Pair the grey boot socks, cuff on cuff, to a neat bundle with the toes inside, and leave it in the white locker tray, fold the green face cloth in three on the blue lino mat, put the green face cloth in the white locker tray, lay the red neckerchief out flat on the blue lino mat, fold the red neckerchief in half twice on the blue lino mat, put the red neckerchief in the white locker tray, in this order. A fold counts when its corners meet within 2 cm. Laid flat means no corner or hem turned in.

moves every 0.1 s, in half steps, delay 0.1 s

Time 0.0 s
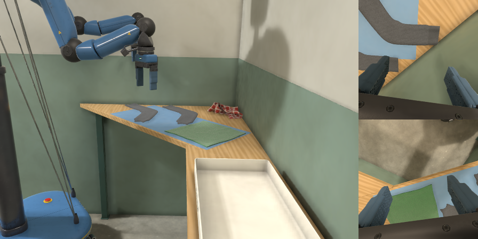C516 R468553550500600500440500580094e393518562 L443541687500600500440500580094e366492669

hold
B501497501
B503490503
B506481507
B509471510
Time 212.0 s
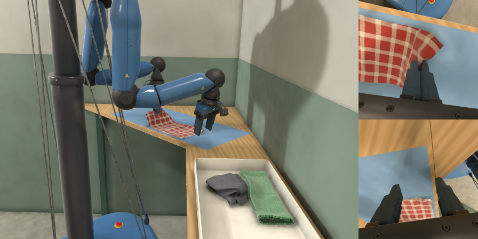C516 R526594533488595529427511432057e456551500 L475594604497600503430496571005e397549599

hold
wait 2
L500500502
hold
hold
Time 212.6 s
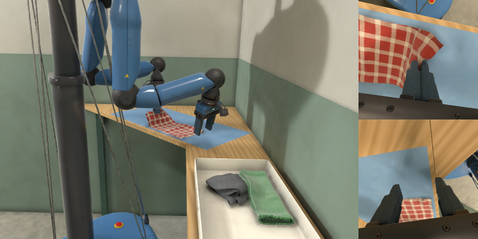C516 R526594533488595529427511432057e456551500 L475594604497600503430496571005e397549598

hold
L525478474500500492500
L550458448502502481500
L560458440502502481500
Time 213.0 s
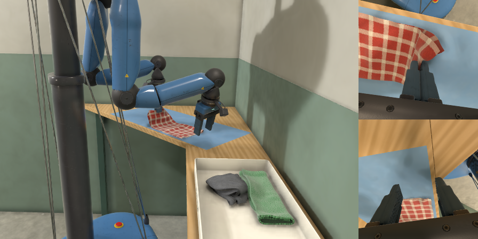C516 R526594533488595529427511432057e456551500 L478591600502600503430499571005e398549599

L562468437499500488500
L565484434498500492500
L567500432
L565516434501500504500
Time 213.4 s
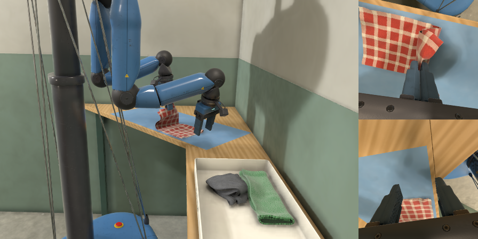C516 R526594533488595529427511432057e456551500 L491586588511599504430504571005e410551601

L560530440503500512500
L550538450505500515500
L538542461506500517500
L525544472506500517500
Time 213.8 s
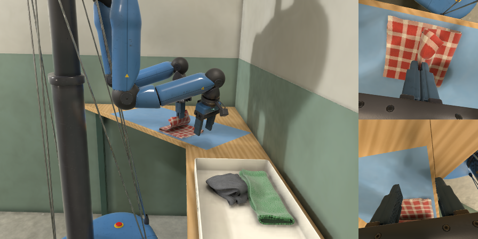C516 R526594533488595529427511432057e456551500 L505593574502600508430496571005e428551596

L517544482505498515500
L513544487507498515500
L512540489507500515500
L508524492
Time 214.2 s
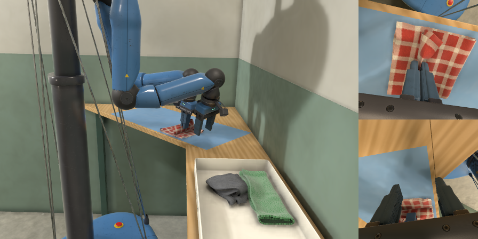C516 R526594533488595529427511432057e456551500 L509603570489598513431483570004e439549591

L503508497
hold
hold
hold
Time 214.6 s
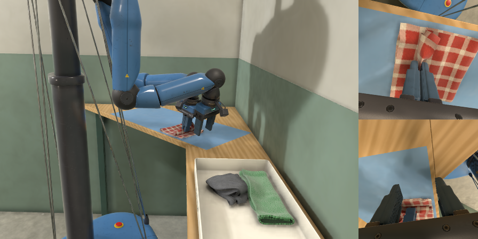C516 R526594533488595529427511432057e456551500 L509605569487598514431481570004e443548590

hold
L500500500500498500540
hold
hold
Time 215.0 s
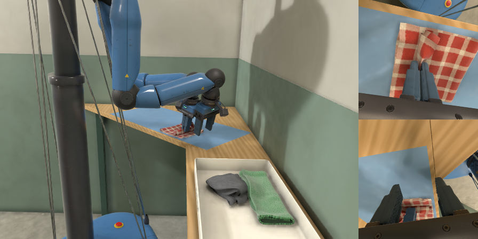C516 R526594533488595529427511432057e456551500 L509605569487598514431481569004e442548590

hold
hold
hold
hold
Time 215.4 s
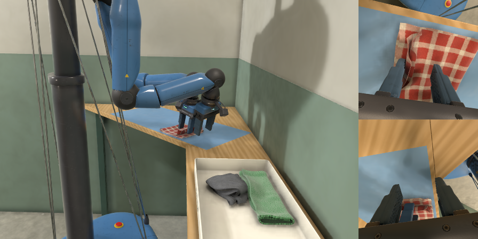C516 R526594533488595529427511432057e456551500 L509605569487598514431481569044e442548590

hold
L498486500493500495500
L495462505482502483500
L488458509479500480492
L477472509484500485500
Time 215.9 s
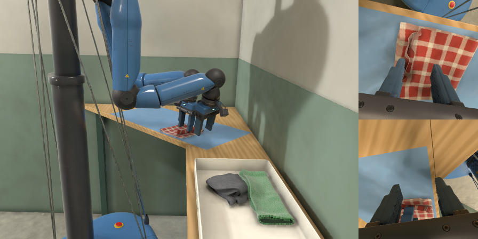C516 R526594533488595529427511432057e456551500 L509601570492599507430489571044e438549592

L471490508492500490479
L467506509497500495500
L465514510498500498486
L465514510
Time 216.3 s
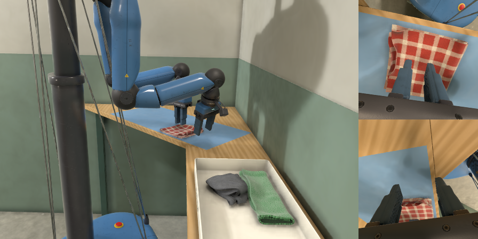C516 R526594533488595529427511432057e456551500 L504598571501600500430501571023e427551597

L469518509
L477524507500500498500
L486530503
L494536501
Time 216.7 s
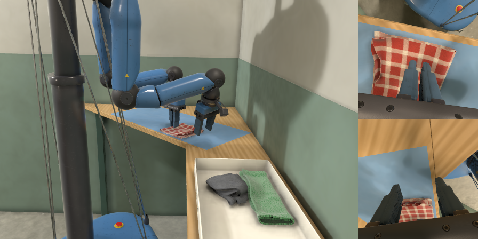C516 R526594533488595529427511432057e456551500 L496602574502600499430502571010e420552599

L498530500500500500503
L500514500500500500503
L505502495500500500517
L512498489
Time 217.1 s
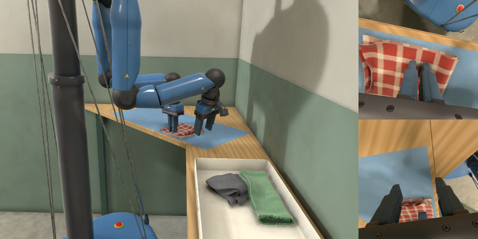C516 R526594533488595529427511432057e456551500 L496608574502600499430502571010e419552599

L515500484500500500534
L517500482
L517498484498500500540
L517498484498500500540
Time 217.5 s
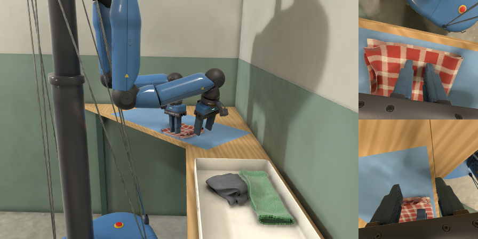C516 R526594533488595529427511432057e456551500 L499608571502600499430502571028e422552598

L517498484500500500540
L515500484500500500532
L512500487
hold
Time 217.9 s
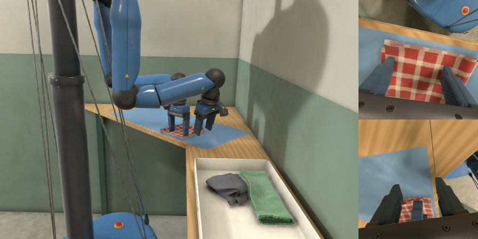C516 R526594533488595529427511432057e456551500 L502608567502600498430502571085e427551596

L505482495500500498490
L510452488499500496490
L514432481499500494461
L516428478498500492500
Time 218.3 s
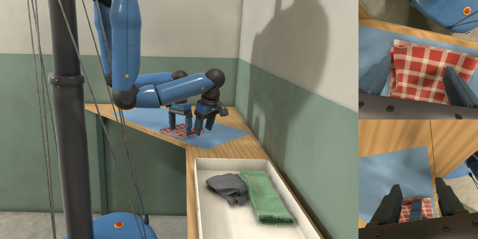C516 R526594533488595529427511432057e456551500 L504603565503600498430504571089e428551596

L518428478499500494460
L516428478499500494460
L513444483497500497472
L505476493
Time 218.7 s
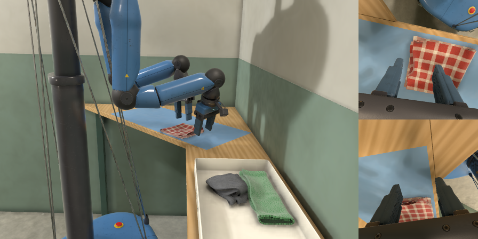C516 R526594533488595529427511432057e456551500 L508587560508600497430508571043e432550593

L500496500500500500500
hold
hold
R488506521493500497490 L496504529504534499504
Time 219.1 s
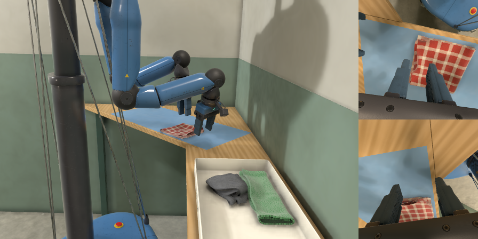C516 R526594533488595529427511432057e456551500 L508584559509600496430509571030e434550593

R476510542487500495480 L491510561506568501508
R470510550485500495500 L487512572506578501500
R470510550485500495470 L487510572506580501511
R472512549484500493500 L487510572508580500500
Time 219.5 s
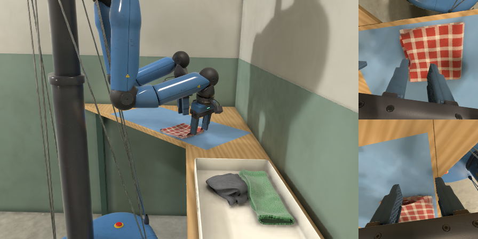C516 R522595540490597521427507432053e455551498 L507586570507600496464506593038e430551596

R472512549485498495478 L489512572508580500504
R474512549487498495500 L489512570508580500500
R473512547487500495492 L489510570508580500504
R473512545485500495500 L488510568508580500500
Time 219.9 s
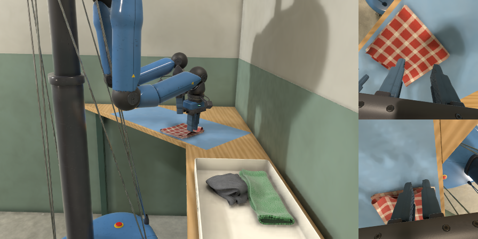C516 R515598552495599508428502430017e457551497 L504588586505600497524501597045e425551598

R475514542485500495500 L489508562508576500500
R482520531491500498500 L493506544506550501500
R491526516 L497504523502522500500
R497532505500500500500 L497502507
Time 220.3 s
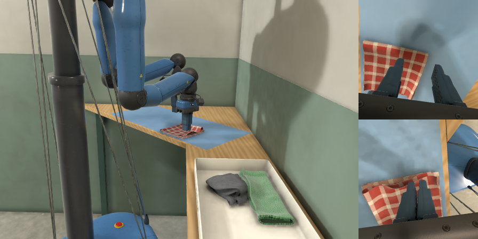C516 R510602561498600498428497431007e462552500 L502590599504600500569497573049e422552599

R500532498 L498500500502502500500
R500520498
R498506500500500500510
R495500497
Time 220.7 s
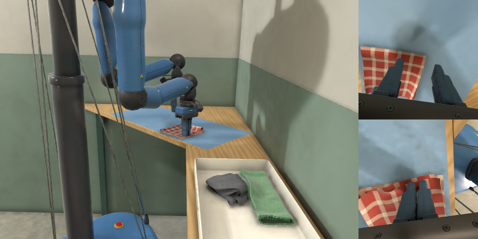C516 R510608561498600498428497431007e462552499 L502590600504600500571497570049e422552599

R492500493500500500521
R492500490
R492500490500500500528
R492500492
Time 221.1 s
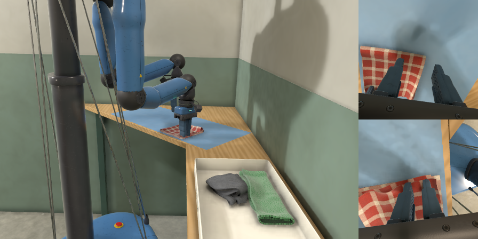C516 R509608560498600498428497431025e460552498 L502590600504600500571497570049e422552599

R490500492500500500511
R490500492
R492500492
R495500495
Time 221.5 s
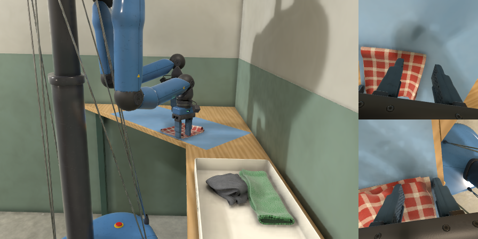C516 R507608558498600498428497431050e459551496 L502590600504600500571497570049e422552599

R497494497500500500489
R490468490502500500500
R487444487503500497491
R514446507503498497500
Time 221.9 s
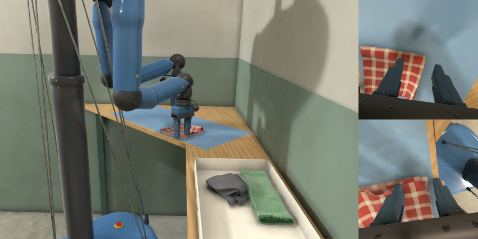C516 R505605556499600498428498431050e457551494 L502590600504600500571497570049e422552599

R546458533502498498507
R569468552
R579472561500500500503 L502500502
R581472562
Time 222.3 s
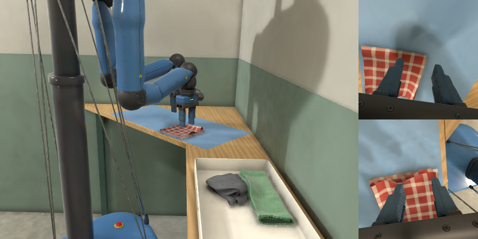C516 R513595562501600500429501430046e463552501 L501590600505600500571496570049e422552599

R574474556502498498500
R544482533
hold
hold
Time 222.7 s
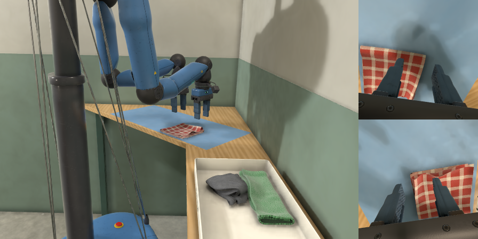C516 R528590573501600501429501429049e475550515 L502590600504600500571497570049e422552599

hold
R500500500
hold
R499512504500502502500 L504514499498500502500
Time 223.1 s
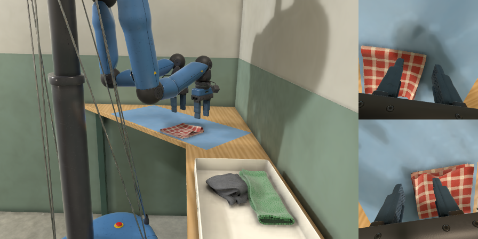C516 R528590573501600501429502429049e475550515 L502590600505600500571497570049e422552599

R496536509498502502500 L511536495497502505500
R496552511495502503500 L517550494497502507500
R496554511495502505500 L519554494497502507500
R497552513497502505500 L517552494497502507500
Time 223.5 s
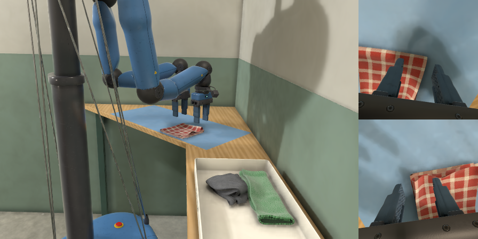C516 R527597575500600499428499430049e476550516 L504597599501600499572500570049e424551599

R496548511498502502500 L513548495497502505500
R495540507498502502500 L509540496498502502500
R497530503 L502530500
R500518500 L500518500
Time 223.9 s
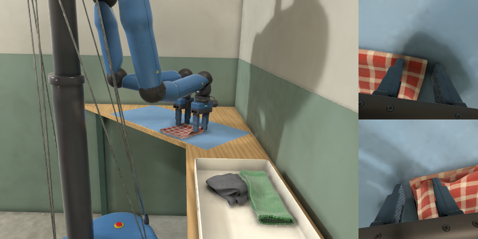C516 R527608577496600497427495432049e477549518 L507608598497600497573504569049e429551599

R500512500
R498512498498500500491 L498512498500500500489
R495512495498500502500 L495512497498500502500
R492512492497500505481 L492512493497500503481
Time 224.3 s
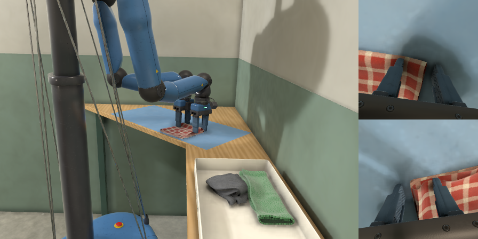C516 R527609577497600497427496432048e477549518 L507609598497600497573504569049e429551599

R487512488 L488512490497500503500
R484512485495500505481 L485512487497502505476
R486512485 L485512489497500505500
R489512488497500505490 L488512492497500503490
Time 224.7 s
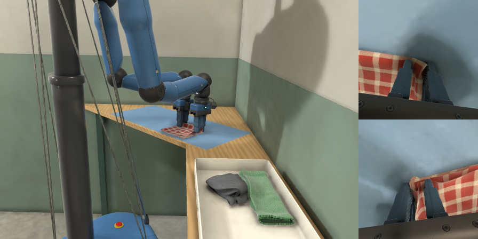C516 R525608576495600495427493432021e477549517 L506609596495600495573507568021e429551599

R489512488495500505500 L488512492497500503500
R494512491497500503494 L491512496498500502494
R496512493498500502494 L493512497498500502494
hold
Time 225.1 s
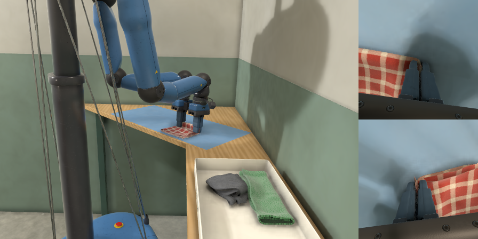C516 R523608574493600493427490432008e476549517 L504609595493600493573509568007e428551599

hold
hold
hold
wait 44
R496498493500500500500 L496498499502500500500
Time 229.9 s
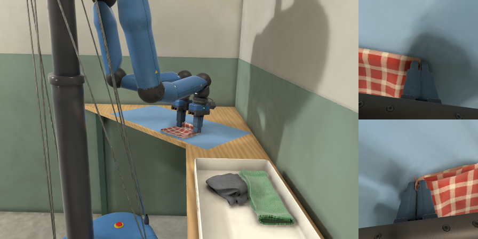C516 R523608574493600494427490432006e476549517 L504609594493599493573510568003e428551599

R494474491506500499500 L491474498503500495500
R494450491509500496500 L491450496502500491500
R492438492511500494500 L492440492502500489500
R490438492511500495500 L490440492504500489500
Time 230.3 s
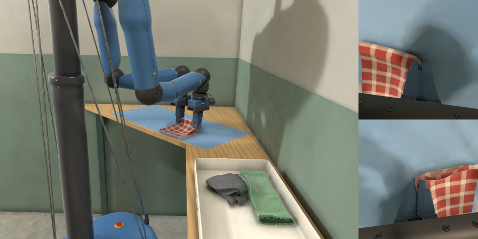C516 R522601573495600498427495432006e474550514 L503601594498600494573506568003e425552599

R492440492511500495500 L490440494504500491500
R497454495507500496500 L495454495503500493500
R500480498 L500480498
hold
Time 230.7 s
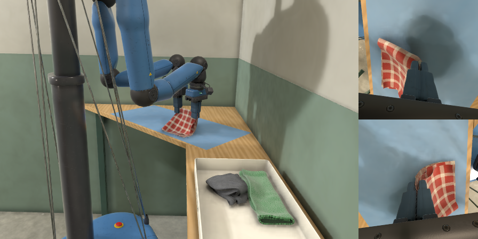C516 R520590571498600505427502432006e471551510 L501590592504600496573499568003e421552599

hold
hold
hold
hold
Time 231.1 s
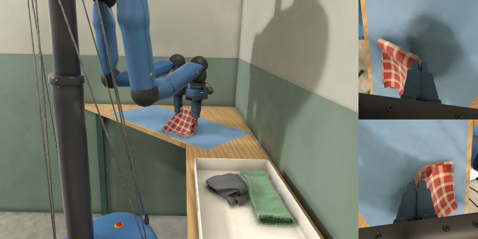C516 R521590571498600505427502432006e471551510 L501590592504600496573500568003e422552599

hold
hold
hold
hold
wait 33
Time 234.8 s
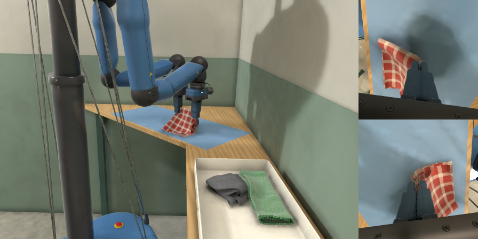C516 R521590571498600505427502432006e471551510 L501590592504600496573500568003e422552599

hold
hold
hold
hold
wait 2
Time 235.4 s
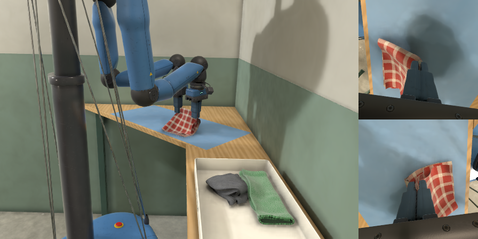C516 R521590571498600505427502432006e471551510 L501590592504600496573500568003e422552599

hold
hold
hold
hold
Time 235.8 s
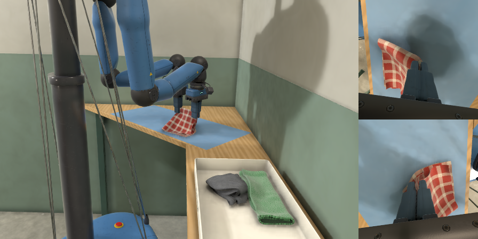C516 R521590571498600505427502432006e471551510 L501590592504600496573500568003e422552599

hold
hold
hold
hold
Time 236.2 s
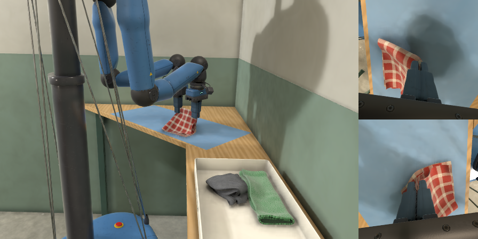C516 R521590571498600505427502432006e471551510 L501590592504600496573500568003e422552599

hold
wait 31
R490466492510500492500 L492464492497500486500
R484432483521502483500 L484430483496498474500
R483420477524502480500 L480422476496498470500
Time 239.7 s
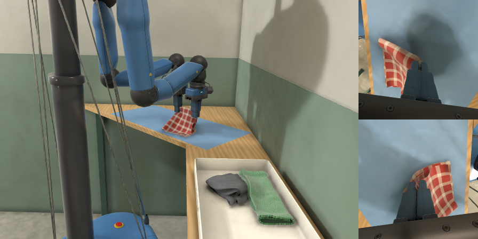C516 R520587571500600508427506432006e469551508 L501587592508600495573498568003e419552599

R490426472524500480500 L484426467497498470500
R506438464518490480500 L498436453500490473500
R523448456510480479500 L512450442502480479500
R537458447505476478500 L523458429502476483500
